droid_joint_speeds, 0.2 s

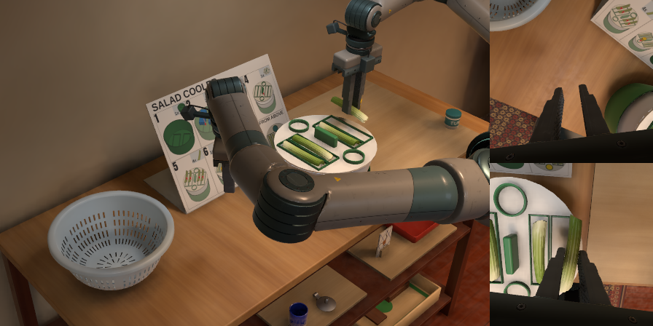R joints 108 25 -93 111 -74 89 -80, 537 -58 228, 1 -1 -100, -25 -97 0, 22. L joints 119 64 -111 106 107 -80 70, 594 376 216, 10 -18 -98, 50 -84 21, 26. Torso joints 673. Base. Camera -175 1349 1172, 48 -65 -59, -79 -61 2

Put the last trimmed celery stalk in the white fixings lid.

[-0.11, -0.11, -0.01, 0.05, -0.10, -0.05, -0.11, 0.84, 0.00, 0.00, 0.00, 0.00, 0.00, 0.00, 0.00, 0.80, 0.000, 0.000, 0.000, 0.00]
